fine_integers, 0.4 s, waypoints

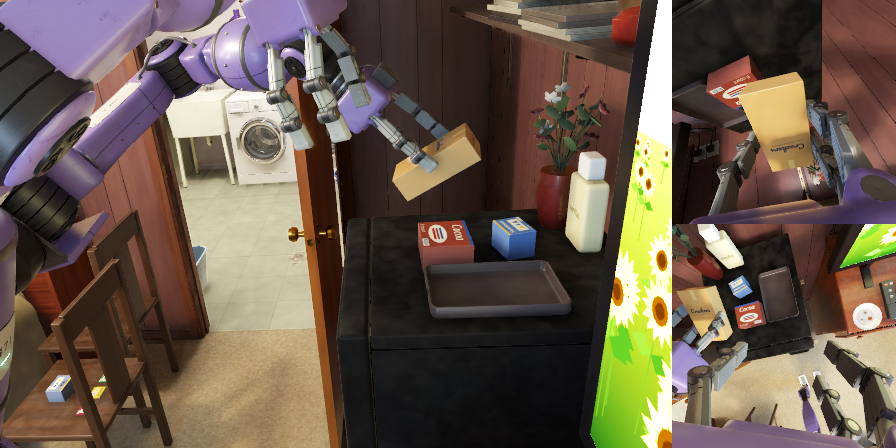R 593 8 1424, 31 3 -95, -49 -85 -18, 101. L 733 192 1309, 72 -13 -68, 25 97 8, 68. Camera 576 -626 1565, 0 91 -41, 100 -4 -9
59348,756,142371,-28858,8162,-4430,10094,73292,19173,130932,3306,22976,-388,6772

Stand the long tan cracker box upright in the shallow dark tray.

69413,6986,141919,-28221,6357,-6844,10092,70813,15789,133214,4193,19353,-604,6509
